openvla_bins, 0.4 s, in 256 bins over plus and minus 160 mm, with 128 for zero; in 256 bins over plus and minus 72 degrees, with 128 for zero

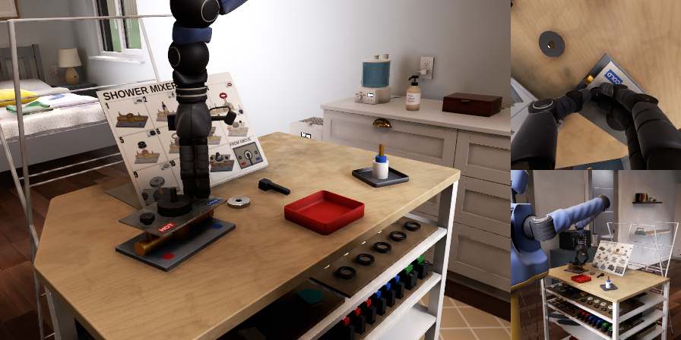R -118 34 908, 3 95 31, 6 30 -95, 12, tips 0 -20 175, 15 15 178, -15 14 177. Camera 420, -4 -94 -33

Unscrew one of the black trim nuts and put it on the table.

126 128 128 125 54 102 0 128 128 128 128 128 128 128 128 128
